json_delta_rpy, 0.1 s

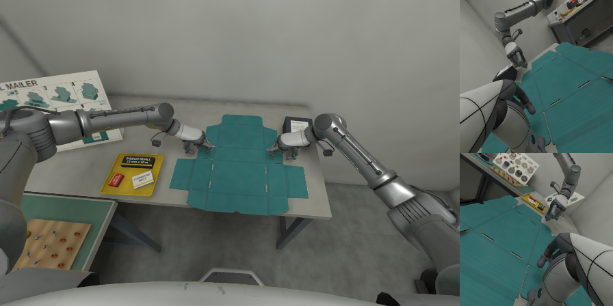R 613 -177 37, 0 14 -99, 8 99 14, 26, tips 15 21 122, 17 80 124, 7 47 80, -11 43 71. L 618 160 37, 0 -14 -99, -5 99 -14, 26, tips 15 -22 122, 17 -80 124, 7 -47 80, -11 -44 71. Base. Head 3 53. Camera 131 5 709, 59 3 -80, 6 -100 0

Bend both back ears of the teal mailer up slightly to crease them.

{"right": {"position": {"x": 4.5, "y": 0.0, "z": -7.8}}, "left": {"position": {"x": 4.7, "y": 0.2, "z": -8.1}}}
